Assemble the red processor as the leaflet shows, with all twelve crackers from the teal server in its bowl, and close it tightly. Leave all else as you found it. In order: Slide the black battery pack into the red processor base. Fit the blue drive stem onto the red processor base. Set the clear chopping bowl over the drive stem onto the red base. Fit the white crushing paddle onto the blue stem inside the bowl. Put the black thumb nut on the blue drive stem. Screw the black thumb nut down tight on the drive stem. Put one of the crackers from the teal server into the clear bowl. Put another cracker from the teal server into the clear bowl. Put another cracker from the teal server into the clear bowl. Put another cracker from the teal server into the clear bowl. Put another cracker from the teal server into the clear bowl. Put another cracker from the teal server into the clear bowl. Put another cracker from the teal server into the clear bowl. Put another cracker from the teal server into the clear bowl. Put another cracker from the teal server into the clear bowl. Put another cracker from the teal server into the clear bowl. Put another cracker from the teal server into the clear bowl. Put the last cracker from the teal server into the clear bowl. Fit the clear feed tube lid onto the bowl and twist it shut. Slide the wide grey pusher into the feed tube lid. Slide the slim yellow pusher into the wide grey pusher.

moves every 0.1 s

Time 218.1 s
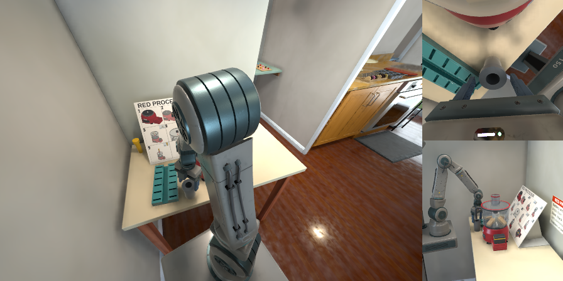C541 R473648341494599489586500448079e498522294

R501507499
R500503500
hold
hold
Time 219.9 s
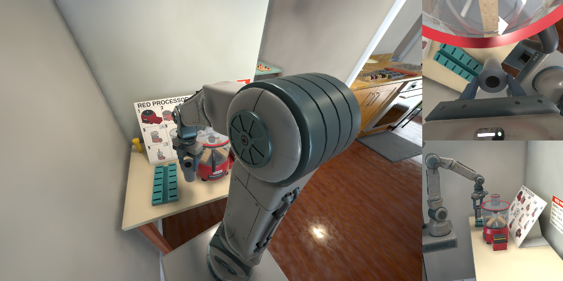C540 R475614345495599490586499448063e518520280

R505440508e518501492
R505441509
R506442511
R508443513
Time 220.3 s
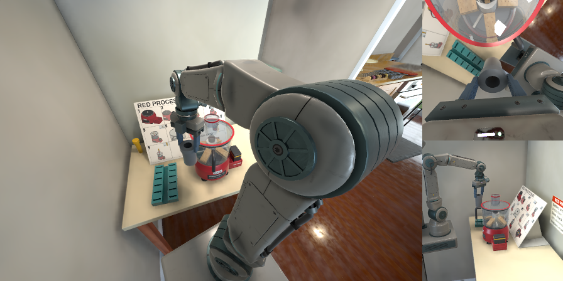C540 R477589348495599490586499448063e523520278

R510444516
R513445520
R516450527
R519456533
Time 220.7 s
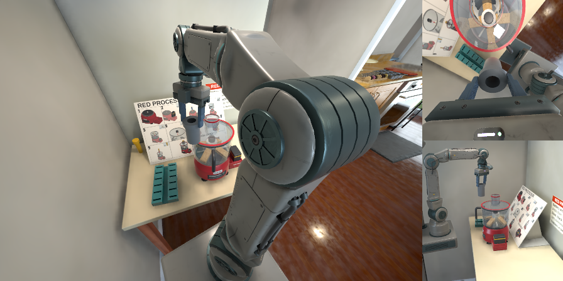C540 R483567356494599489585499448063e518520281

R524467541
R527478546
R529492549
R528502547501500500500
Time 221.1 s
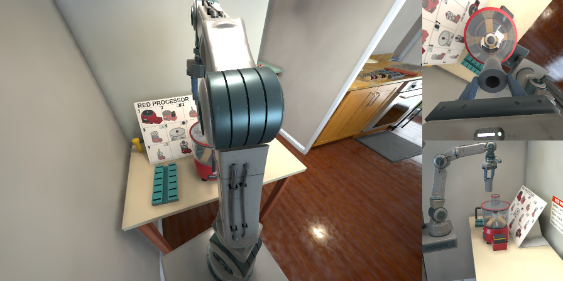C540 R494557373494599489585499448063e505522295

R522509536
R515510523
R507506510
R502502504
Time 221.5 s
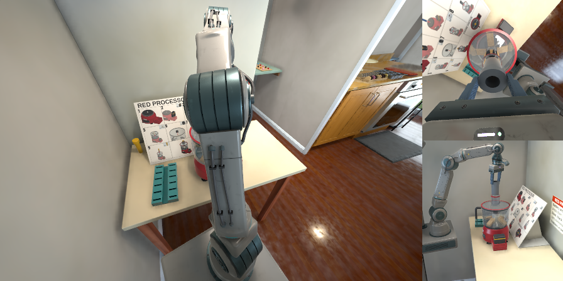C540 R501560384494599490585500448063e500525305

hold
R500500500
hold
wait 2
R499505499
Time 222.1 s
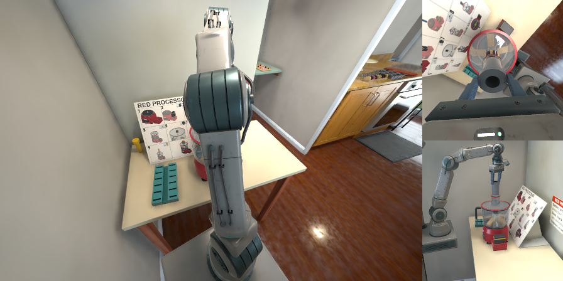C540 R501560384494599490585500448063e500525305

R498511498
R498511498
R500508499
hold
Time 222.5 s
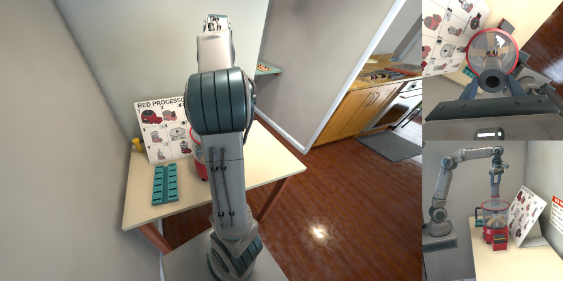C540 R500564384494599490585500448063e501524304

hold
hold
R500510500
R500521500
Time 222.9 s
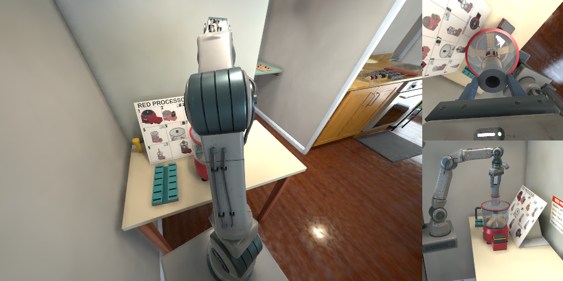C540 R500567384494599490585500448063e501524303

R500526500
R500524500
R500522501
R500520501
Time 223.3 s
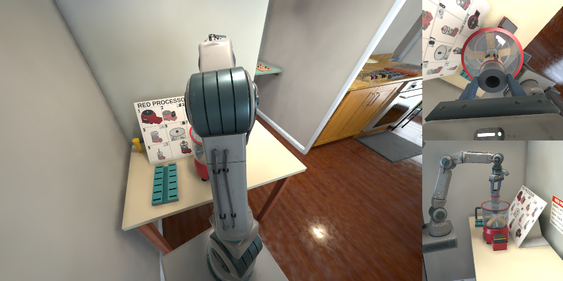C540 R500577384494599490585500448063e501524302

R500515500
R500510499
R500505500
R500503501
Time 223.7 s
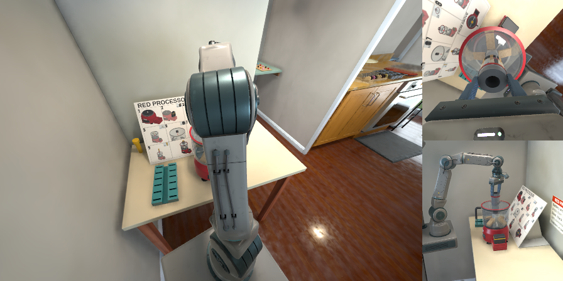C540 R500581384494599490586500448063e501524302

hold
hold
hold
R500500500500500500500
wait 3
R500500500500500500510
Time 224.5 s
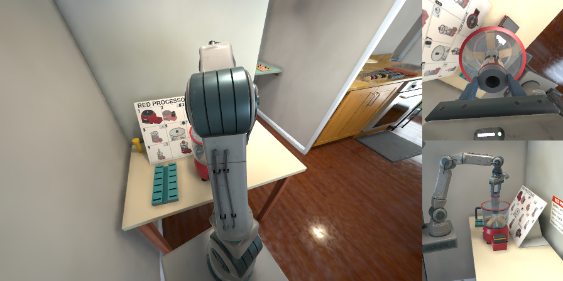C540 R500581384494599490586500448063e501524302

hold
hold
hold
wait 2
R500486500500500499500
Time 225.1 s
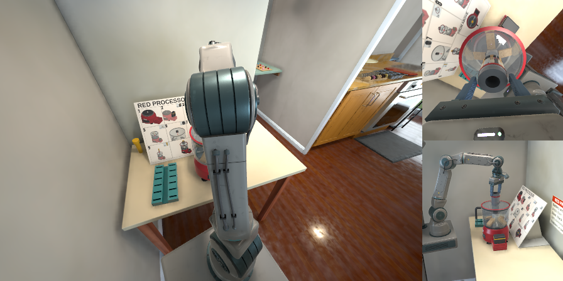C540 R500581384494599489586500448073e501524302

R499473501501499499500
R491465501504496498500
R480468502507494496500
R464483502509492495500
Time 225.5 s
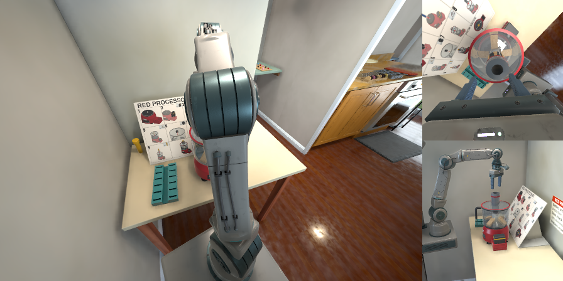C540 R495567385498600496588500453073e501523301

R453502503509492495500
R449518504510491496500
R450525505510491496480
R452528504511491496500
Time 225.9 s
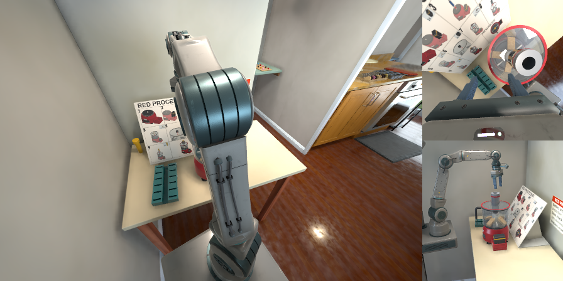C540 R474575387505599510594499465054e498523297

R451529504511491497500
R451528504511491498500
R451528504511491498500
R451529504511491498500
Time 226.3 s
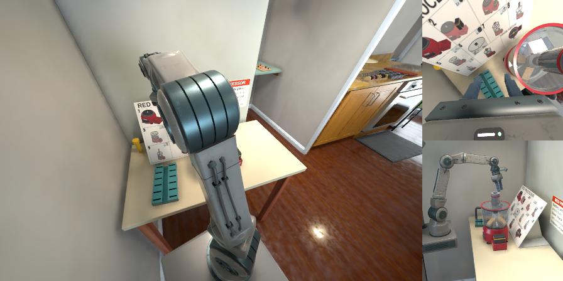C540 R455586389507596526597500477053e493524296

R451529504511492498500
R451528504511492498500
R451528504511491498500
R450528504511491499500
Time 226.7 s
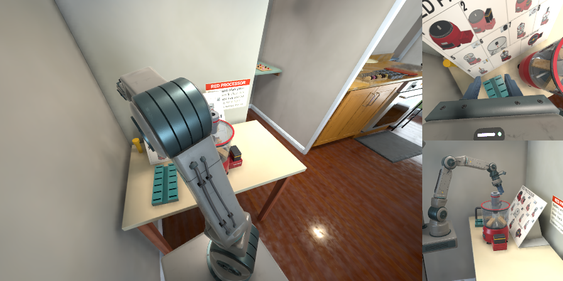C540 R435598391506591541599499489053e484527296

R450528504512491500500e469512498
R451528504512491500500e467514497
R451528504511491500500e466516497
R451528507511491501500
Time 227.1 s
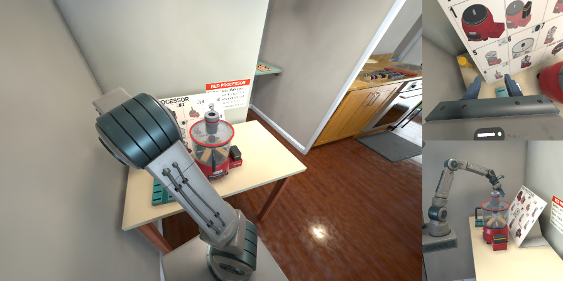C540 R414610393500583555600499502053e470533296

R451529510511491501500
R452529514512491501500
R454529517511491502500
R461527521509493502500
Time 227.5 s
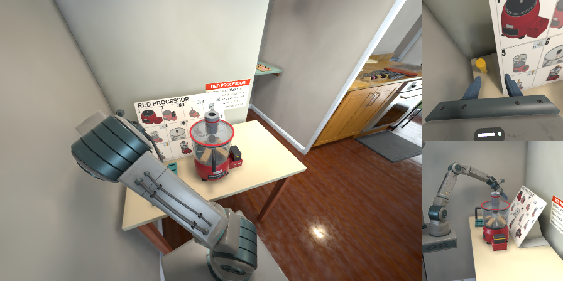C540 R395622399491574567599499514053e455543297

R468524524506495501500
R477520523
R484516521502499501500
R490512519
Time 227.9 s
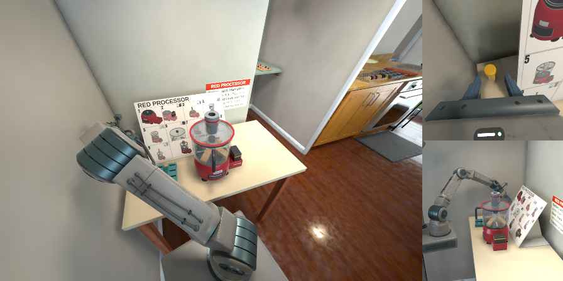C540 R386630408488571570599499517053e446554303

R492511520
R492511521
R493511521
R493510518
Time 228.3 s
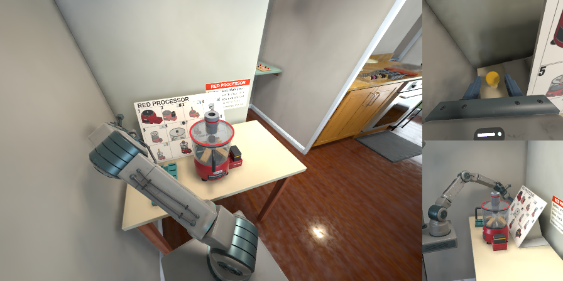C540 R383635416488571570599499517053e443561310

R494508515
R497505509
hold
R500500500
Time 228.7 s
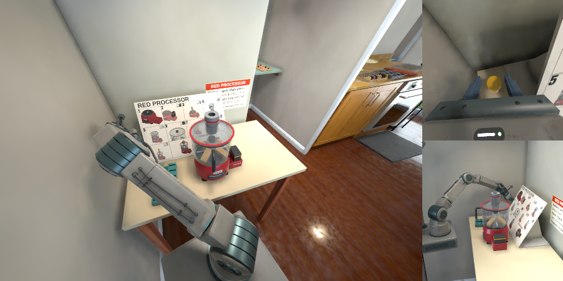C540 R382636419488571570599499517053e442565314

hold
hold
hold
hold
R502507502
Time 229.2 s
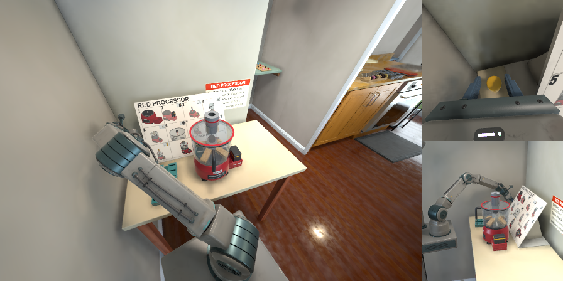C540 R381636419488571570598500517053e442565314

R502514503
R502517503
R500515501
R500512499
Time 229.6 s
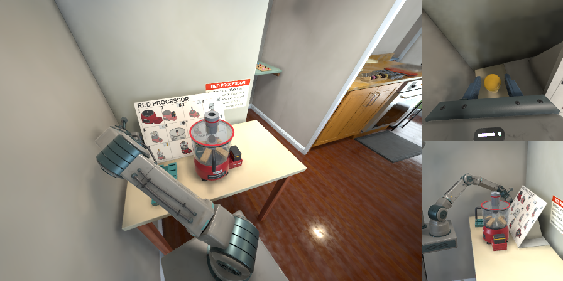C540 R382643420488571570598499517053e440568315

R500508499
R500504500
R501502500
hold
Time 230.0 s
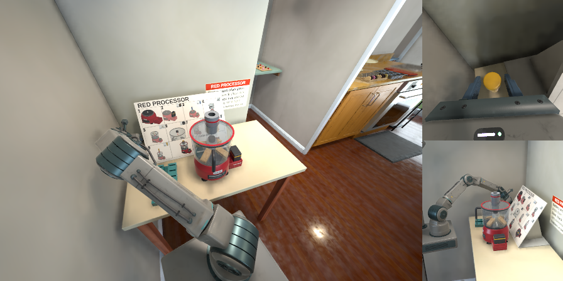C540 R382645420488571570598499517053e440569315

hold
R500500500499500500480
hold
hold
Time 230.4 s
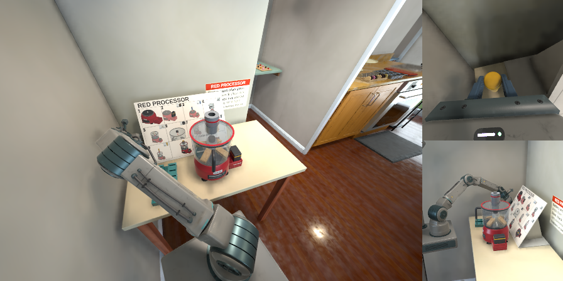C540 R382645420488571569598500517038e440569316

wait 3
R501489499
R501478498
R503465492
R506460486
